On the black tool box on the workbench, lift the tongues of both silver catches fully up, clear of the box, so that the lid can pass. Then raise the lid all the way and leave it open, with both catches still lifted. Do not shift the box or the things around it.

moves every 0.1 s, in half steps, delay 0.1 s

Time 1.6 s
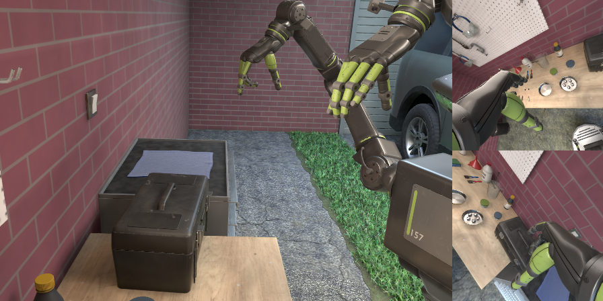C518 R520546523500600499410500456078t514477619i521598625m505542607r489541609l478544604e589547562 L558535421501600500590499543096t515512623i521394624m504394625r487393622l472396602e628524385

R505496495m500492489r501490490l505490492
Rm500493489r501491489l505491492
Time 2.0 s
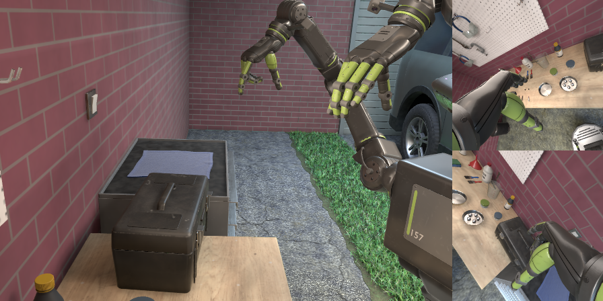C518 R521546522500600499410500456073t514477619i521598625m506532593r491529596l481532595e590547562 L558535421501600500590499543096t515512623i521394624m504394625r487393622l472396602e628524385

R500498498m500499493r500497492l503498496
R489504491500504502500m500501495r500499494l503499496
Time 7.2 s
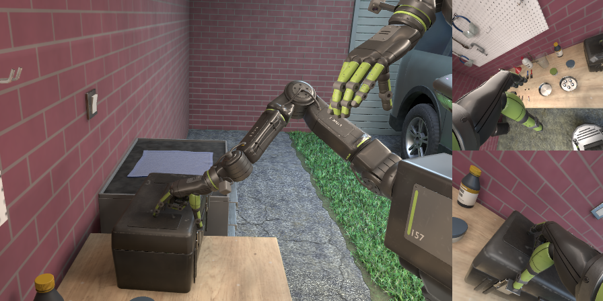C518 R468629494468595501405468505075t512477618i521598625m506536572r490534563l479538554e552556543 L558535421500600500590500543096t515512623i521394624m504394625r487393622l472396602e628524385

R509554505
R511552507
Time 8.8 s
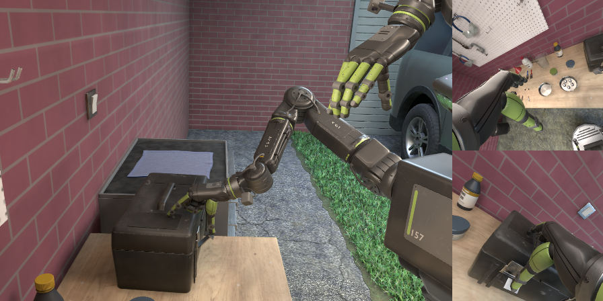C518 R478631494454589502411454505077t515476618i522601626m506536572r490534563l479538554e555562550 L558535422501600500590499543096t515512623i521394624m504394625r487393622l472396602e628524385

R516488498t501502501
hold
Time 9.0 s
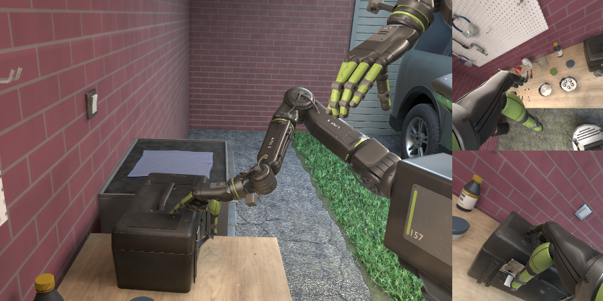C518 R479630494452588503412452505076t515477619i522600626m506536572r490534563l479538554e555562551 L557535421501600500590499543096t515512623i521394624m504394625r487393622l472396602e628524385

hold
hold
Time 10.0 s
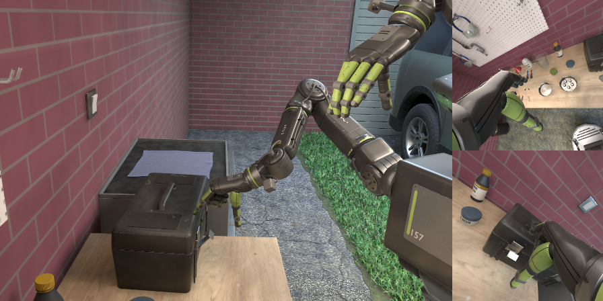C518 R494627495468595502405468505072t516479620i521597627m506536572r490534563l479538554e564556555 L558535422501600500590499543096t515512623i521394624m504394625r487393622l472396602e628524385

R522520499500500482500
R512530499499500488500
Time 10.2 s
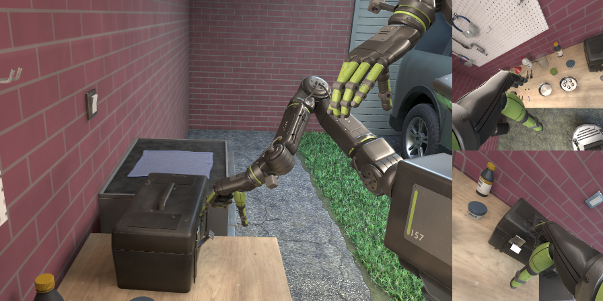C518 R499628495478598501403478505073t516479620i521597627m506536572r490534563l479538554e566554555 L558535421501600500590499543096t515512623i521394624m504394625r487393622l472396602e628524385

R508534499
R504532498500500498500
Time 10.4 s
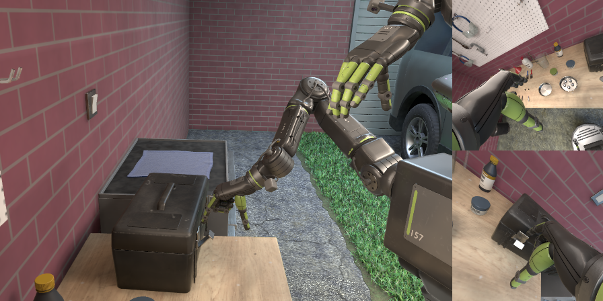C518 R500632495482598501402482505073t516479620i521597627m506536572r490534563l479538554e565555555 L557535421501600500590499543096t515512623i521394624m504394625r487393622l472396602e628524385

R504528498
R502528498
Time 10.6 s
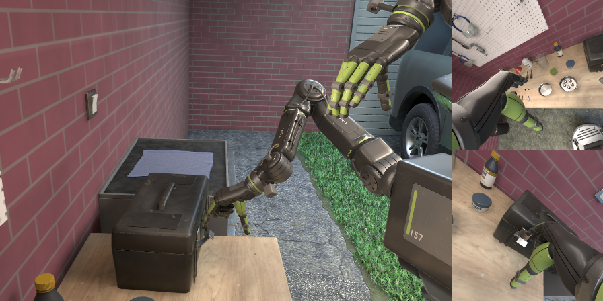C518 R500636495483598501402483505073t516479620i521597627m506536572r490534563l479538554e563557554 L557535421501600500590499543096t515512623i521394624m504394625r487393622l472396602e628524385

R504530498
R508532499
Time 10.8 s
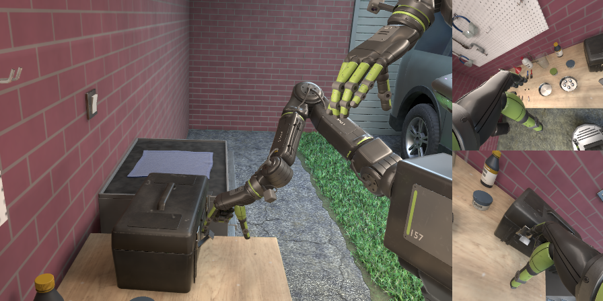C518 R500639495483598501402482505073t516479620i521597627m506536572r490534563l479538554e561558554 L557535421501600500590499543096t515512623i521394624m504394625r487393622l472396602e628524385

R512534497
R514532498
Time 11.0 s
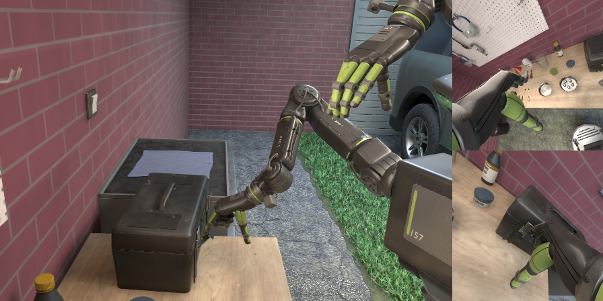C518 R501643495482598501402482505073t516479620i521598626m506536572r490534563l479538554e560561554 L557535421501600500590499543096t515512623i521394624m504394625r487393622l472396602e628524385

R516534498i500495501e486514496
R516534498i500491502
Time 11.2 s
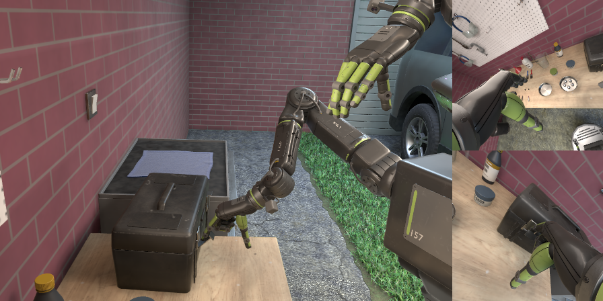C518 R502646495481598501402481505076t516479620i521604625m506536572r490534563l479538554e558563554 L557535421501600500590499543096t515512623i521394624m504394625r487393622l472396602e628524385

R514530500
R510520499i500489503
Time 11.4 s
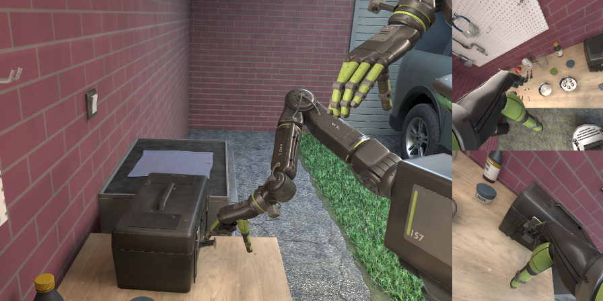C518 R502648494481598501402481505076t516479620i521604624m506536572r490534563l479538554e557564553 L558535421501600500590499543096t515512623i521394624m504394625r487393622l472396602e628524385

hold
hold
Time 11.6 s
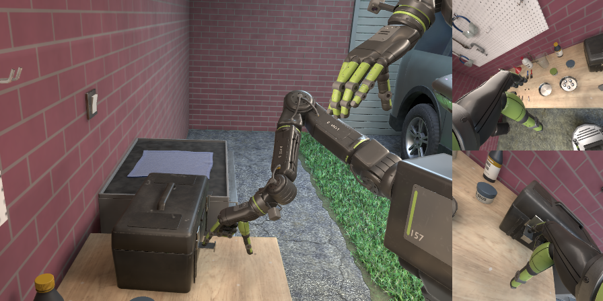C518 R503650494480598501402480505077t516479620i521605624m506536572r490534563l479538554e556565553 L558535421501600500590499543096t515512623i521394624m504394625r487393622l472396602e628524385

R510512499
R512516499
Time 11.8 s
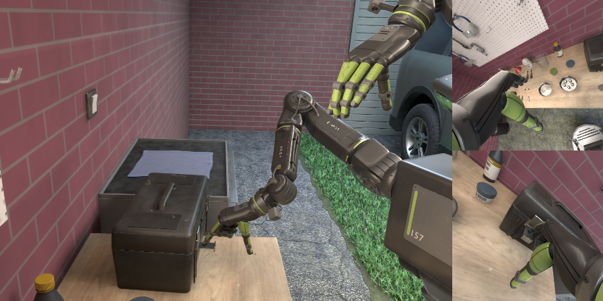C518 R503650494480598501402480505077t516479620i521605624m506536572r490534563l479538554e556565553 L558535421501600500590499543096t515512623i521394624m504394625r487393622l472396602e628524385

R514518500
R514518500
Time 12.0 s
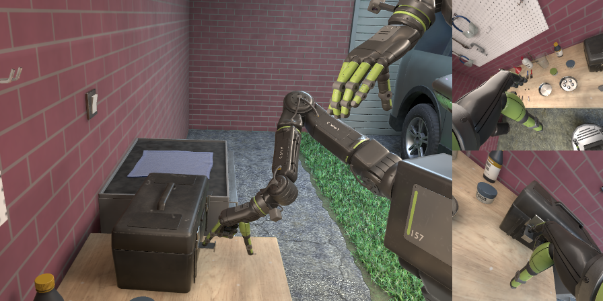C518 R503650494479598501402479505078t516479620i521607624m506536572r490534563l479538554e556566553 L558535421500600500590499543096t515512623i521394624m504394625r487393622l472396602e628524385

hold
hold
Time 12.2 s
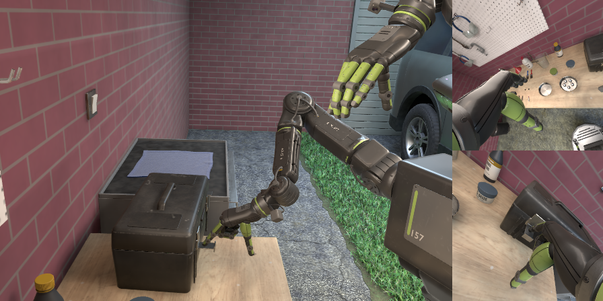C518 R504651494479598501402479505079t516479620i521609623m506536572r490534563l479538554e555566554 L558535421500600500590499543096t515512623i521394624m504394625r487393622l472396602e628524385

hold
R508496501
R504476498
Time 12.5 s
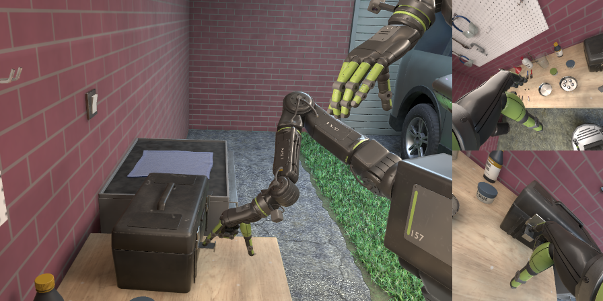C518 R504651494479598501402479505079t516479620i521609623m506536572r490534563l479538554e555566554 L558535421500600500590499543096t515512623i521394624m504394625r487393622l472396602e628524385

R500456498i501487504
R496438502i500494501
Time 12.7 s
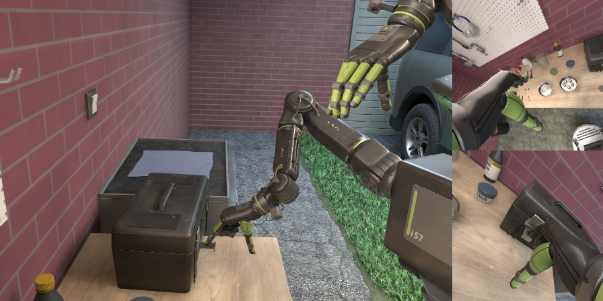C518 R504648494481598501402481505074t516479620i521599626m506536572r490534563l479538554e557565554 L557535421501600500590499543096t515512623i521394624m504394625r487393622l472396602e628524385

R495426511e545462513
R495426528500502502500i500499500e554468523
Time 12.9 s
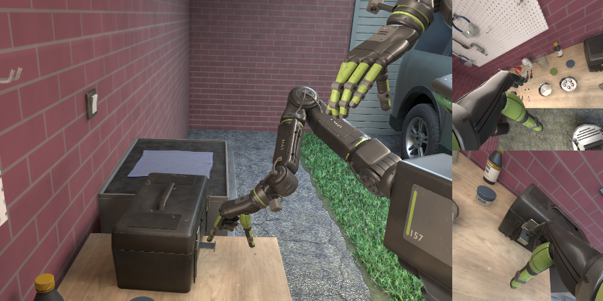C518 R504644494482598501402482505071t516479620i522595627m506536572r490534563l479538554e560561555 L557535421501600500590499543096t515512623i521394624m504394625r487393622l472396602e628524385

R494432548502502504500e566482536
R492442566502500504500e576492541
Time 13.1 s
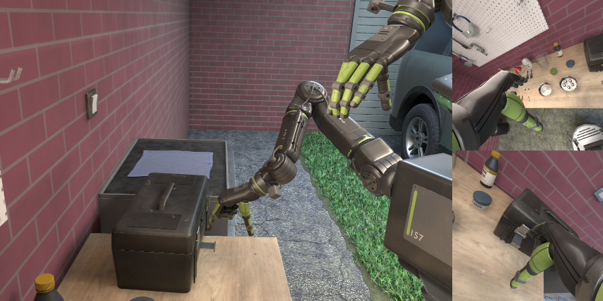C518 R503637496482598501402482505071t516479620i521593627m506536572r490534563l479538554e566557557 L557535421501600500590499543096t515512623i521394624m504394625r487393622l472396602e628524385

R488458581502500504500e578494537
R483470591501500506500e573490527
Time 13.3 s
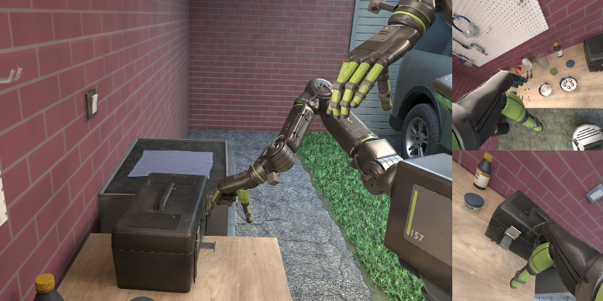C518 R502629504480598501402480505071t516479620i522593627m506536572r490534563l479538554e574557562 L558535421501600500590499543096t515512623i521394624m504394625r487393622l472396602e628524385

R481480594501500506500e564486518
R477484596501500506500e553486510
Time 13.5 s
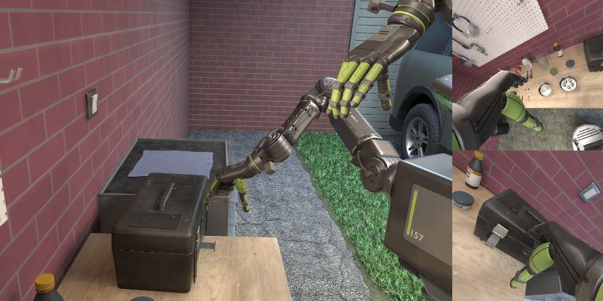C518 R499626514478598501403478505071t516479620i522593628m506536572r490534563l479538554e582556565 L558535422501600500590499543096t515512623i521394624m504394625r487393622l472396602e628524385

R471488593501502506500e536488504
R465492591501502506500e520492500
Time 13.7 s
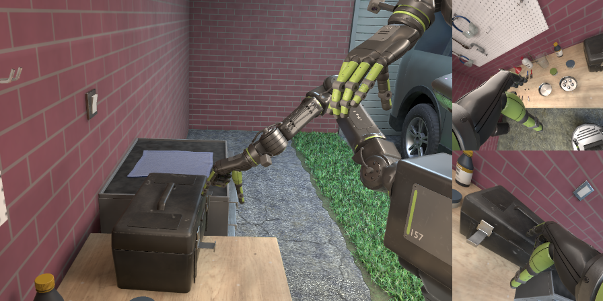C518 R497624522476597501403476505071t516479620i522593628m506536572r490534563l479538554e588554566 L558535422501600500590499543096t515512623i521394624m504394625r487393622l472396602e628524385

R458496584501500506500
R453498577501500506500
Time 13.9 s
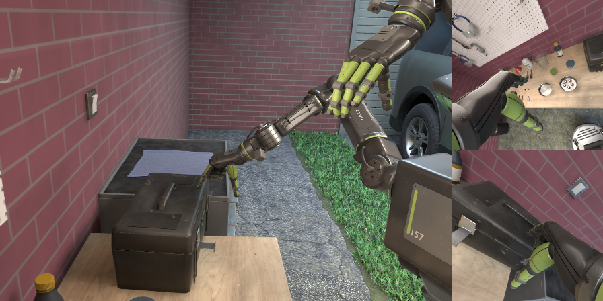C518 R493623534474597501404474505071t516479620i522593628m506536572r490534563l479538554e590553566 L558535421500600500590499543096t515512623i521394624m504394625r487393622l472396602e628524385

R451500559
R453500543500500504500
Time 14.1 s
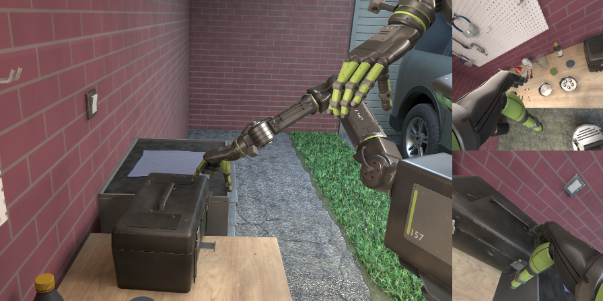C518 R487623543472596501404472505071t516479620i522593628m506536572r490534563l479538554e590553566 L558535421500600500590499543096t515512623i521394624m504394625r487393622l472396602e628524385

R460500530502500504500
R474500519502500504500
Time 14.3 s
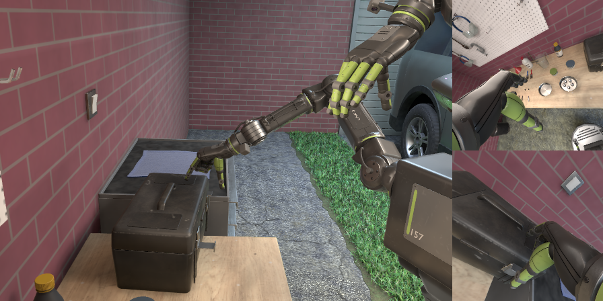C518 R482624548471596501404471505071t516479620i522593628m506536572r490534563l479538554e586554566 L558535422501600500590499543096t515512623i521394624m504394625r487393622l472396602e628524385

R489498509
hold
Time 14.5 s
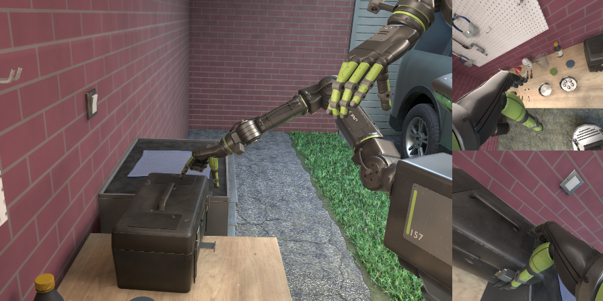C518 R478624550470595502405470505071t516479620i522593628m506536572r490534563l479538554e584555566 L557535421501600500590499543096t515512623i521394624m504394625r487393622l472396602e628524385

hold
hold
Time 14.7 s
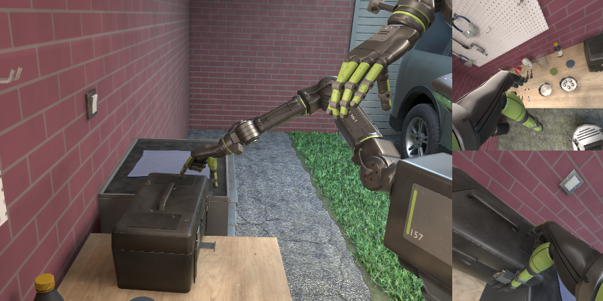C518 R478624551469595502405469505071t516479620i522593628m506536572r490534563l479538554e584555566 L558535421501600500590499543096t515512623i521394624m504394625r487393622l472396602e628524385

R490502497500500504500
R478510495499500506500
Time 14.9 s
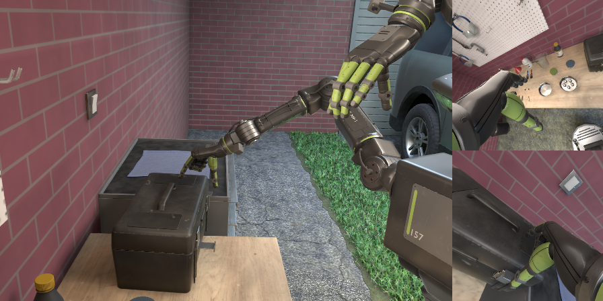C518 R478624551469595502405469505071t516479620i522593628m506536572r490534563l479538554e584555566 L558535421501600500590499543096t515512623i521394624m504394625r487393622l472396602e628524385

R478520497
R484524500
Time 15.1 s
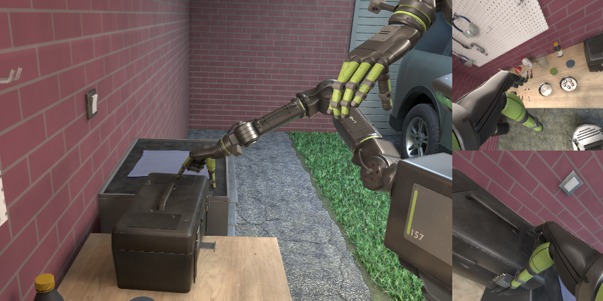C518 R475625550467594501406467505071t516479620i522593628m506536572r490534563l479538554e582559568 L558535421500600500590499543096t515512623i521394624m504394625r487393622l472396602e628524385

R490522499
R496516498502502502500
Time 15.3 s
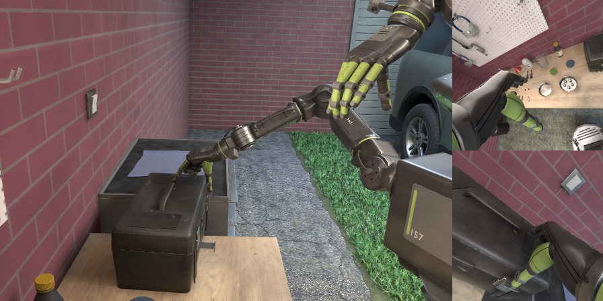C518 R474628550467594501406467505071t516479620i522593628m506536572r490534563l479538554e580563569 L558535421501600500590499543096t515512623i521394624m504394625r487393622l472396602e628524385

R500512498
hold
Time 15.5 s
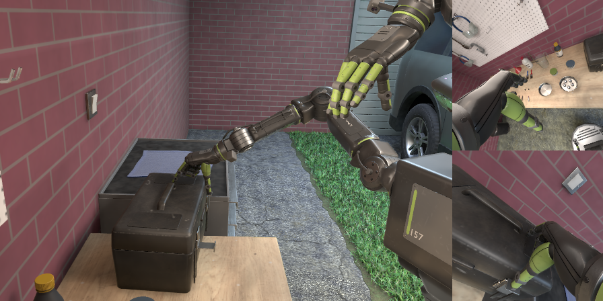C518 R472629550467594502406466505072t515477619i522593628m506536572r490534563l479538554e580565569 L558535421501600500590499543096t515512623i521394624m504394625r487393622l472396602e628524385

hold
hold
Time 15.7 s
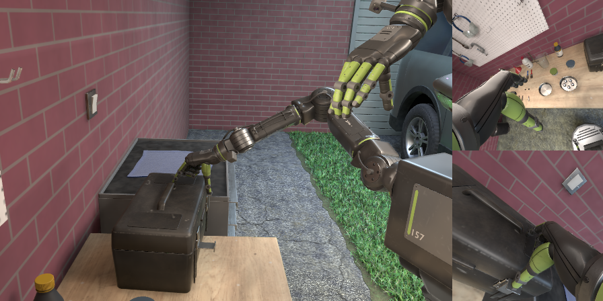C518 R473629550467594502406467505072t514478619i522593628m506536572r490534563l479538554e579565569 L558535421500600500590500543096t515512623i521394624m504394625r487393622l472396602e628524385

R504526502
R506538503500502502500
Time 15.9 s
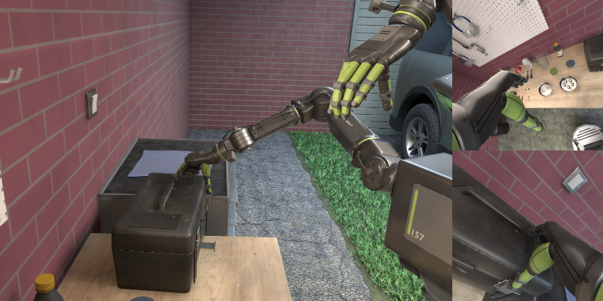C518 R472629550467594502406467505072t514477619i522593628m506536572r490534563l479538554e579564569 L558535421500600500590500543096t515512623i521394624m504394625r487393622l472396602e628524385

R508546503
R507552505 L498500500
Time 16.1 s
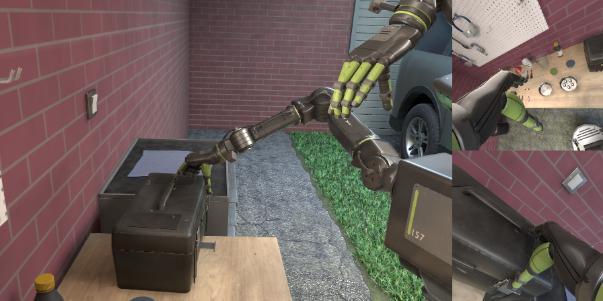C518 R473629550467594502406467505072t513478619i522593627m506536572r490534563l479538554e579565569 L558535421500600500590500543096t515512623i521394624m504394625r487393622l472396602e628524385

R505548505
R503544506
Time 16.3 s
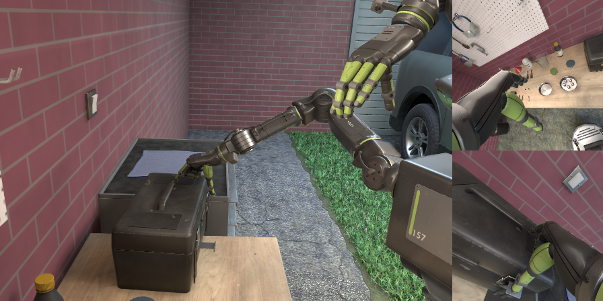C518 R474631550467594502406467506081t513472616i522600626m506536572r490534563l479538554e580566570 L559535421500600500590500543096t515512623i521394624m504394625r487393622l472396602e628524385

R501540506
R502538504
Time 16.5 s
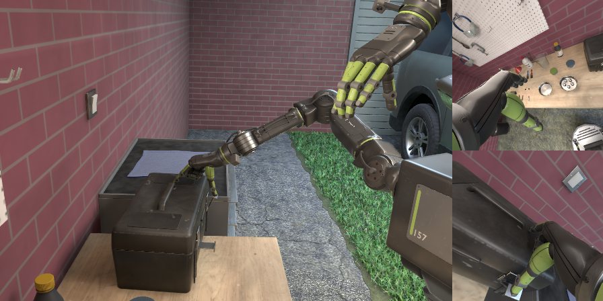C518 R475631550467594502406467506085t514470615i522604625m506536572r490534563l479538554e580567571 L559534421500600500590500543096t515512623i521394624m504394625r487393622l472396602e628524385

R503536504
R505534505
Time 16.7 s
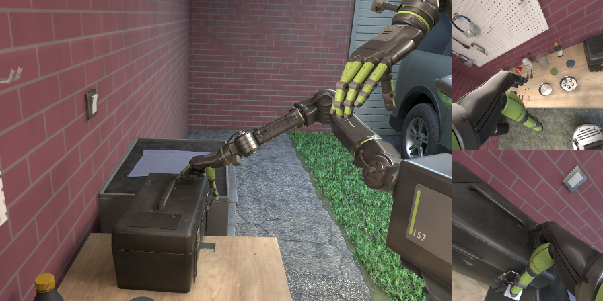C518 R476632550466594502406466506087t514469614i522607624m506536572r490534563l479538554e581567571 L559535421500600500590500543096t515512623i521394624m504394625r487393622l472396602e628524385

R506532503
R508530503
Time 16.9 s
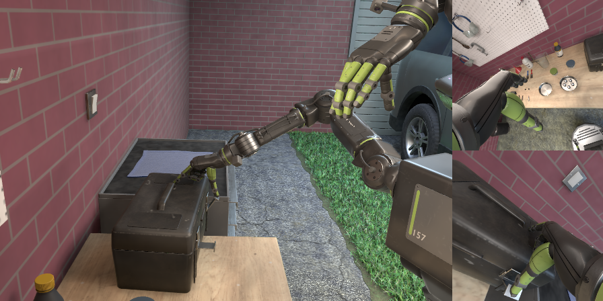C518 R476632550466594502406466506088t514469614i523609623m506536572r490534563l479538554e582567571 L559535421500600500590500543096t515512623i521394624m504394625r487393622l472396602e628524385

R512522503501502506500
R518514502503502512500
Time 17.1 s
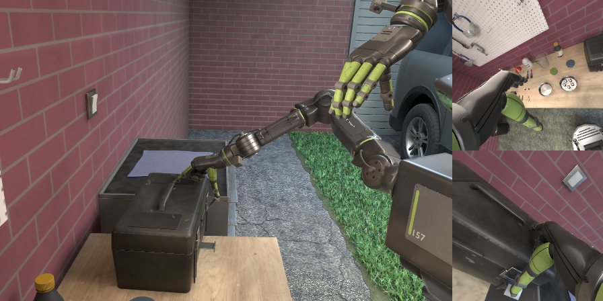C518 R477633550466594502406466506089t515469614i523611622m506536572r490534563l479538554e583567571 L558535421500600500590500543096t515512623i521394624m504394625r487393622l472396602e628524385

R520504500502500516500
R520496498502500518500t500506503i499488503
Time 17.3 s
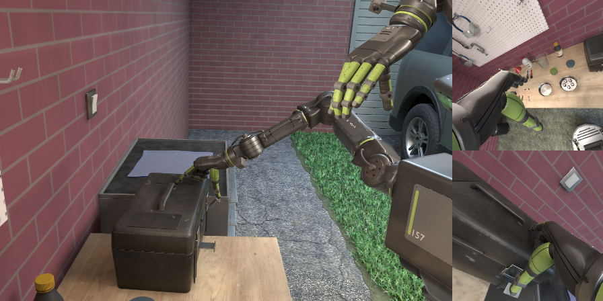C518 R479633550462593503408462506085t516471615i523607624m506536572r490534563l479538554e586569573 L558535421500600500590500543096t515512623i521394624m504394625r487393622l472396602e628524385

R520492498502500518500t500504502i500494502
R519490496500500516500t499502501i501501500
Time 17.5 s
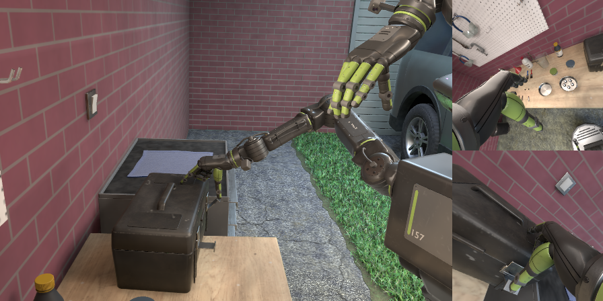C518 R480632550458591503409458506080t517474617i522601626m506536572r490534563l479538554e589571575 L558535421500600500590499543096t515512623i521394624m504394625r487393622l472396602e628524385

R519486494t501503502i500495501
R521484494
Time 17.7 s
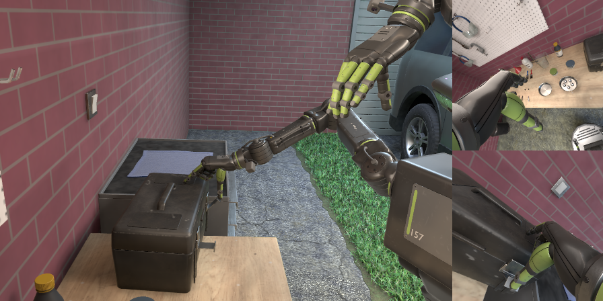C518 R482631550452588503413452506076t517476618i522598627m506536572r490534563l479538554e593573577 L558535422501600500590499543096t515512623i521394624m504394625r487393622l472396602e628524385

Rt501502501
hold
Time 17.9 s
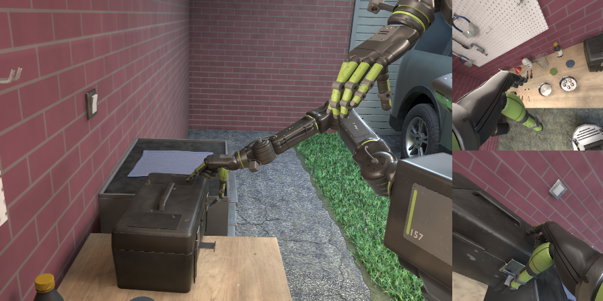C518 R484630550451587503413451506073t517477619i522596627m506536572r490534563l479538554e595573577 L558535422501600500590499543096t515512623i521394624m504394625r487393622l472396602e628524385

hold
R518496504501500494500
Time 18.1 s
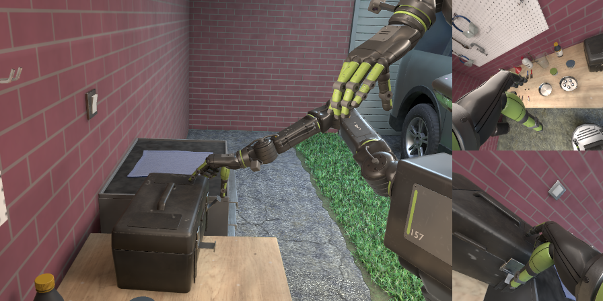C518 R485629550450587503413450506071t517478619i522592628m506536572r490534563l479538554e595572577 L558535421500600500590499543096t515512623i521394624m504394625r487393622l472396602e628524385

R537494508499500488500
R552490506498500482500 L504498497
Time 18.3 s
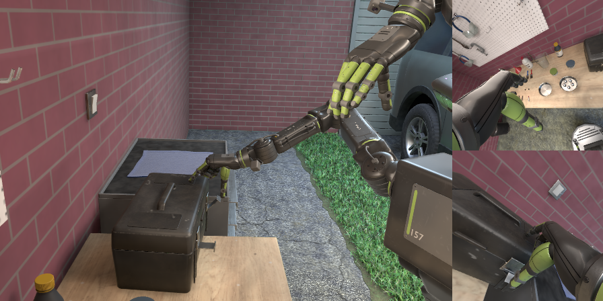C518 R485629550451587503413451506070t517479620i522592628m506536572r490534563l479538554e596571577 L558535421500600500590499543096t515512623i521394624m504394625r487393622l472396602e628524385

R556488501499498476500
R551488496499498474500
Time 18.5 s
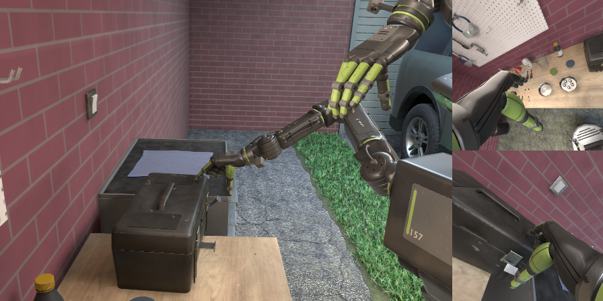C518 R491629551458591503410458506070t517479620i522592628m506536572r490534563l479538554e599565575 L558535421501600500590499543096t515512623i521394624m504394625r487393622l472396602e628524385

R541492493499500474500
R531502494499500476500
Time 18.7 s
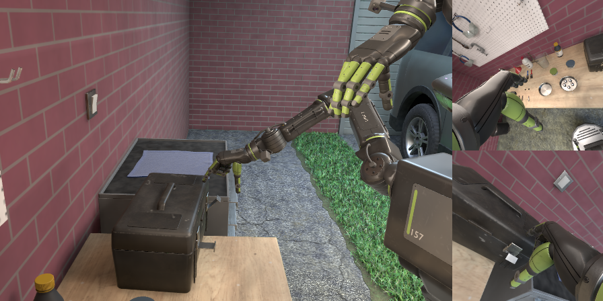C518 R496628552464593502407464506070t517479620i522592628m506536572r490534563l479538554e601554569 L558535421500600500590500543096t515512623i521394624m504394625r487393622l472396602e628524385

R523514495499500478500
R512526497498500486500
